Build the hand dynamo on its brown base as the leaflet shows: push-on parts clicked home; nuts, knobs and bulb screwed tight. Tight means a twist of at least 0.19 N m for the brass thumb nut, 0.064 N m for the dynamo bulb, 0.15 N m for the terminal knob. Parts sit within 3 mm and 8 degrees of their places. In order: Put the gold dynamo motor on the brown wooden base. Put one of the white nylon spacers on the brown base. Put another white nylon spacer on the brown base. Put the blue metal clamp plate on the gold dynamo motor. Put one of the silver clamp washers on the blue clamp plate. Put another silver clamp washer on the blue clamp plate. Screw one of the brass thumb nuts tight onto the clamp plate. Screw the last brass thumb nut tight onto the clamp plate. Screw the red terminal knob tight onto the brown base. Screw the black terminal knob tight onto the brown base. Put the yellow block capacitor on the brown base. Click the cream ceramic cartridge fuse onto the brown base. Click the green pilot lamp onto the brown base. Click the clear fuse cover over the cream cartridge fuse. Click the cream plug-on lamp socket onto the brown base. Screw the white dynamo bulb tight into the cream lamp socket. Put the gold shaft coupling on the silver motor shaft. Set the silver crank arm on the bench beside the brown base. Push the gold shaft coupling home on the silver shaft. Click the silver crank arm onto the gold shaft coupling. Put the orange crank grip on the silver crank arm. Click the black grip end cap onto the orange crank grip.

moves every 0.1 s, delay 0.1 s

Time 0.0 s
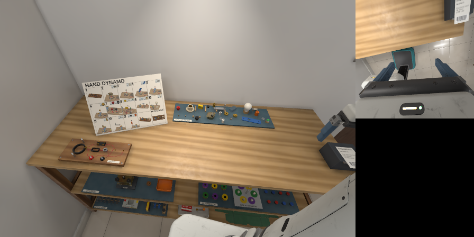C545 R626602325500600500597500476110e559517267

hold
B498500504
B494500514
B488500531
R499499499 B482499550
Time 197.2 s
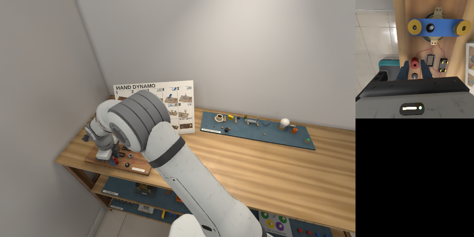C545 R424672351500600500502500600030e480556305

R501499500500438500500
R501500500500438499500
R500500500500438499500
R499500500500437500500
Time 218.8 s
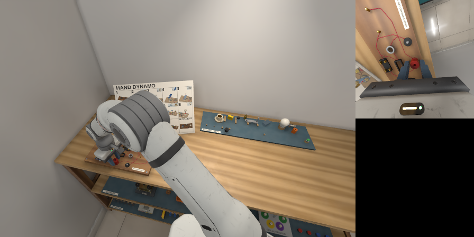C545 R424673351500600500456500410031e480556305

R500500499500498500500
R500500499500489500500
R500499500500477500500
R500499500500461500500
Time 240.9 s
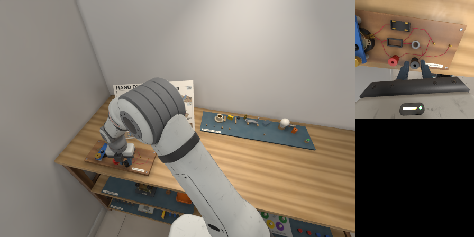C545 R438672348499600501600501509030e487548304

R500499500500438500500
R500499500501437499500
R500500500501437499500
R500500500500438500500
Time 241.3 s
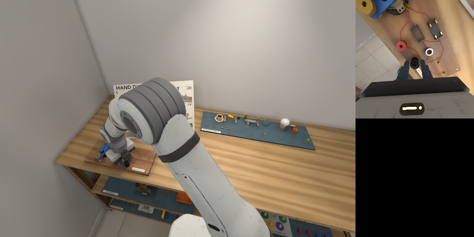C545 R438672348500600501558500582030e487548304

R500500500500438500500
R500500500500438500500
R500500499500438500500
R500500500500438499500
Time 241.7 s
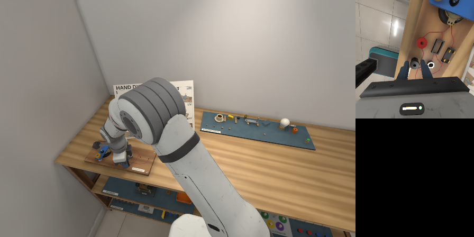C545 R438672348499600501475499597030e487548304

R501500500501438500500
R500500500500437500500
R500499500500437500500
R500500500500438500500
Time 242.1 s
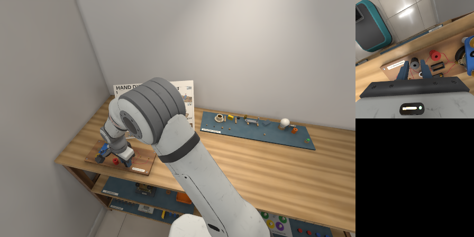C545 R438672348499600500410499543030e487548304

R500500500500439500500
R500500500500441500500
R500500500501455500500
R500500500501477500500
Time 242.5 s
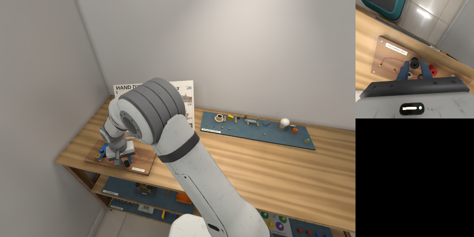C545 R438672348500600500408500460030e487549304

R500499500500493500500
R500499500
hold
R500500500500501500470
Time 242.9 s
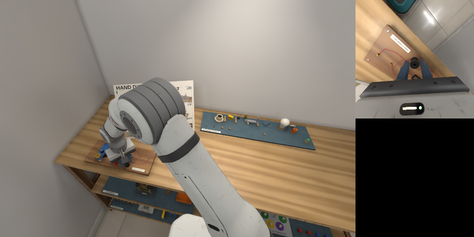C545 R438672348500600500419500442030e487548304

R500500500
R500500500500500500500
hold
R500500499500502500500
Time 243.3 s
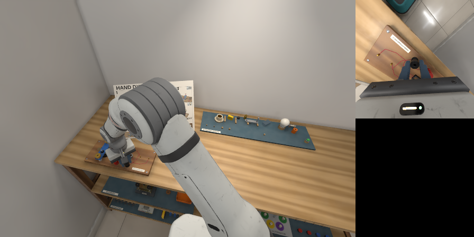C545 R438672348500600500418500442024e487548304

R500500499500512500500
R500500499500525500500
R500500499500542500500
R500500499500555500500
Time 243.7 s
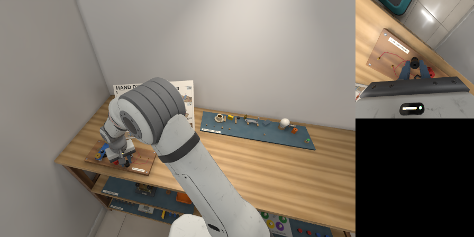C545 R438672348500600501410500456023e487548304

R500500499500561500500
R500500499500562500500
R500500499500563500500
R500500499500563501500
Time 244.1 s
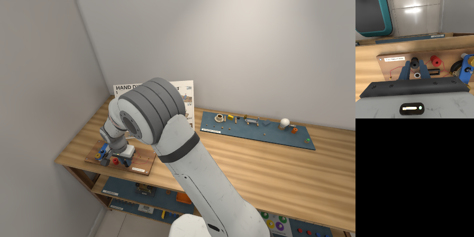C545 R438672348500600501406500533023e487548304

R499500499500563501500
R499500500500563501500
R499500500500563501500
R499500500500563501500
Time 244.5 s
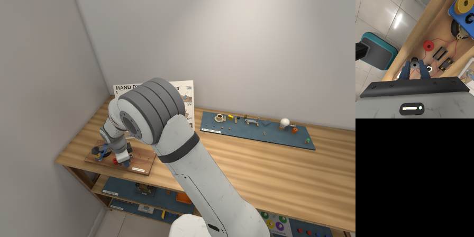C545 R438672348500600501465500594023e487549304

R499500500500562501500
R499500500500562501500
R499500500500562501500
R499500500501563501500
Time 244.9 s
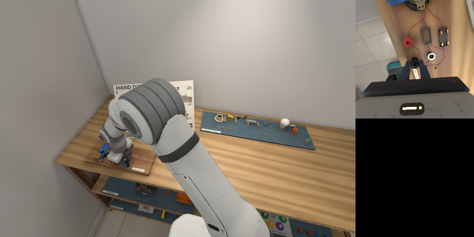C545 R438672348500600500549500587023e487549304

R499500500501563501500
R499500500500562501500
R500500500500562500500
R500500500500562500500
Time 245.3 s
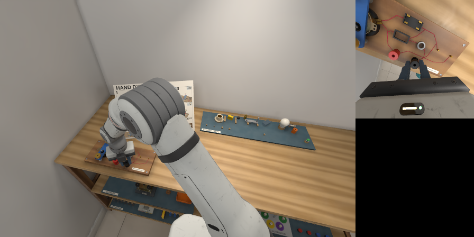C545 R438672348500600500598500518023e487549304

R500500500500563501500
R500500500500563500500
R500500500500562500500
R500500500500562500500
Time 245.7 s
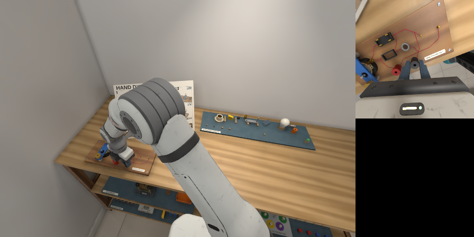C545 R438672348500600500577500436023e487549304

R500500500500562500500
R500500500501562500500
R500500500501560500500
R500500500500554500500
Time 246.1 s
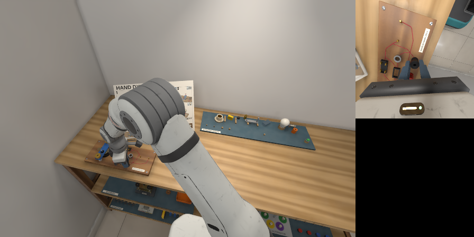C545 R438672348500600500502500400023e487549304

R500500500500535500500
hold
hold
hold
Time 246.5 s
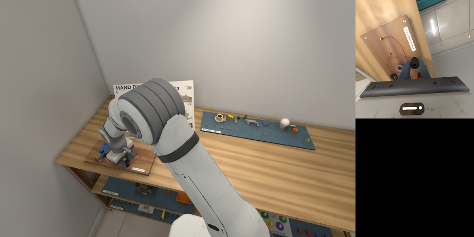C545 R438672348500600500452500412023e487549304

R500500500501500500510
R500500500501500500507
R500500500500500500500
hold
hold
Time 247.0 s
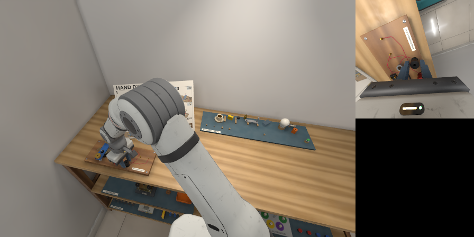C545 R438672348500600500452500412032e487549304

hold
R500500500500494500500
R500500500500482500500
R500500500500466500500
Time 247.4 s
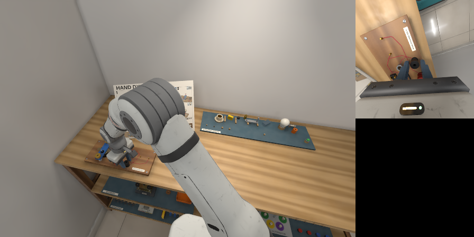C545 R438672348500600500454500411030e487549304

R500500500500451500500
R500499499500442500500
R500499500500439500500
R500500500500438500500
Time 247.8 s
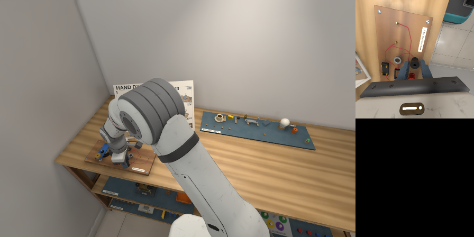C545 R438672348500600500514500401030e487549304

R500500500500438500500
R500500500500437500500
R500499500500437500500
R501500500500438500500
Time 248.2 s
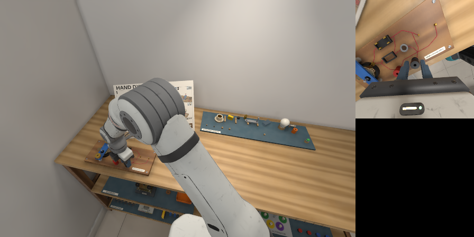C545 R438672348500600500584501446030e487549304

R500500500500438500500
R500500500500438500500
R500500500500438500500
R500500500501438500500
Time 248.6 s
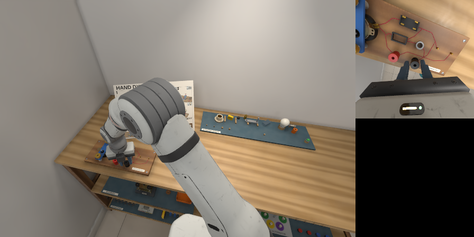C545 R438672348499600500595501530030e487549304

R500500500501438500500
R500499500500437499500
R500500500500437499500
R500500500500438500500
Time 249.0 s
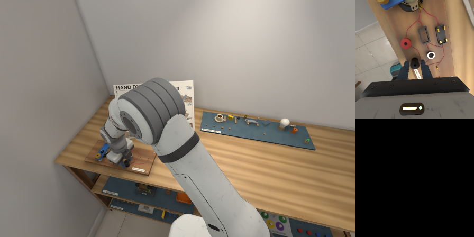C545 R438672348500600501539500592030e487549304

R501500499500438500500
R500499500500438500500
R500500500500438500500
R500500500500438500500
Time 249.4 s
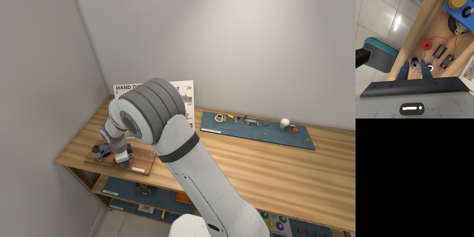C545 R438672348500600500454500589030e487549304

R501500500501438500500
R500499500501437500500
R500500500500437500500
R500500500500439500500
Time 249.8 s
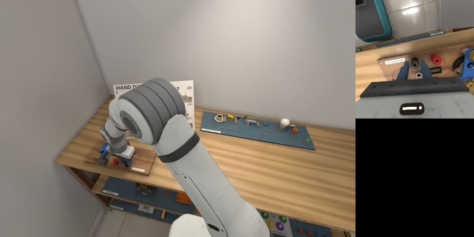C545 R438672348500600501403499522030e487548304

R500500500500442500500
R500499500500455500500
R500500500500476500500
R500500500
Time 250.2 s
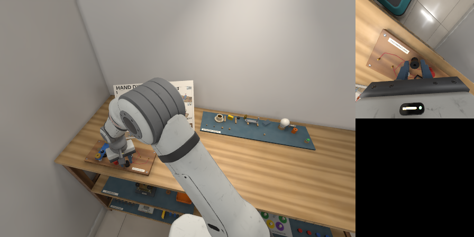C545 R438672348499600500415500447030e487549304

hold
hold
hold
R500500500500500500470
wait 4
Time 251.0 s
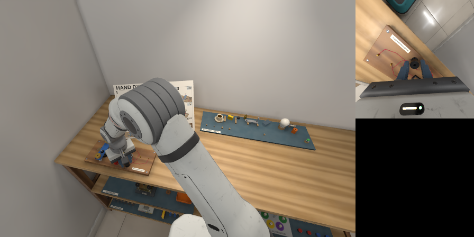C545 R438672348499600500418500442030e487549304

hold
hold
hold
R500500500500502500500
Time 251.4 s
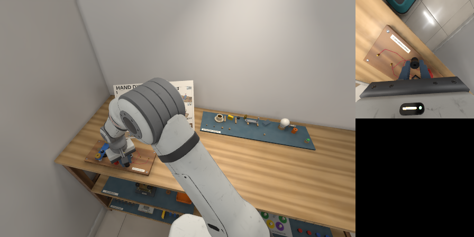C545 R438672348499600500418500442024e487549304

R500500500500512500500
R500500500500526500500
R500500500500542500500
R500500500500554500500
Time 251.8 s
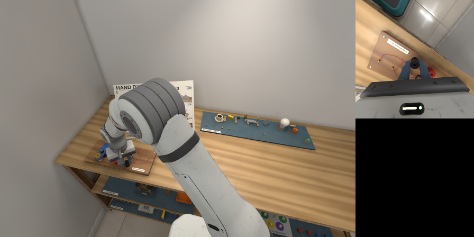C545 R438672348499600500407500463024e487549304

R500500500500560500500
R500500500500562500500
R500500500500562500500
R500500500500562500500
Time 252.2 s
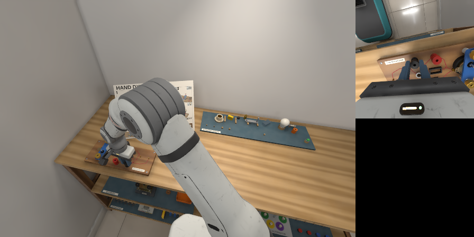C545 R438672348500600501410499544024e487549304

R500500500500563500500
R500500500500563500500
R500500500500562501500
R500500500500562501500
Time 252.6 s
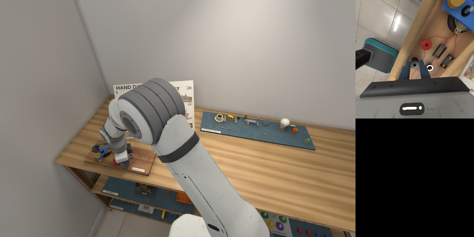C545 R438672348500600501476499597024e487549304

R499500500500563500500
R499500500500563500500
R500500500500562501500
R500500500500562501500
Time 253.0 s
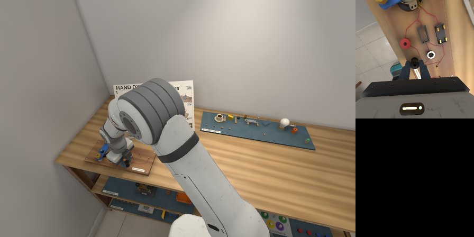C545 R438672348500600501559499581024e487549304

R500500500500562501500
R500500500500562501500
R500500500500563501500
R500500500500563501500
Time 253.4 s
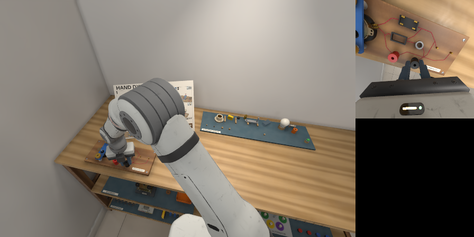C545 R438672348500600500600500508024e487549304

R500500500500562501500
R500500500500562501500
R500500500501562501500
R500500500501562501500
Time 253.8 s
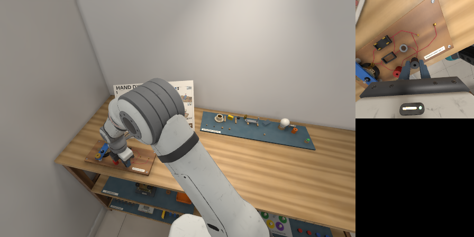C545 R438672348500600500570500429024e487549304

R500500500501563501500
R500500500501562501500
R500500500501560500500
R500500500501554500500
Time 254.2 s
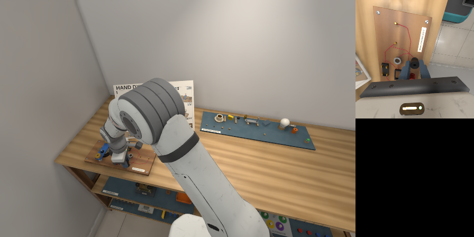C545 R438673348500600500491500400024e487549304

R500500500501535500500
hold
hold
R500500500501500500500
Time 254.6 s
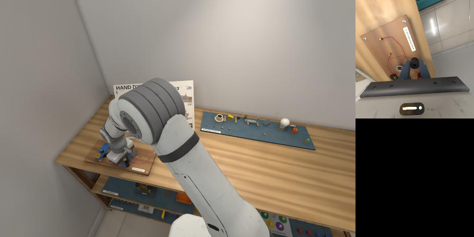C545 R438673348499600500452500412024e487549304

hold
hold
R500500500501500500510
R500500500501500500507
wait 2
R500499500500494500500
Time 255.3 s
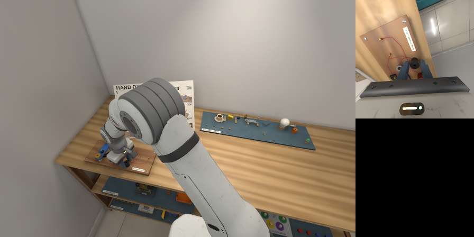C545 R438673348499600501452500412031e487549304

R500499500500482500500
R500500500500466500500
R500500500500451500500
R500500500500442499500
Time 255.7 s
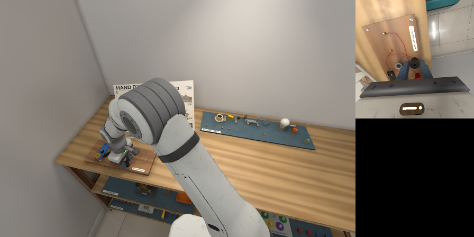C545 R438672348499600501474500403031e487549304

R500500500500439500500
R500500500500438500500
R501500500500438500500
R500499500500437500500
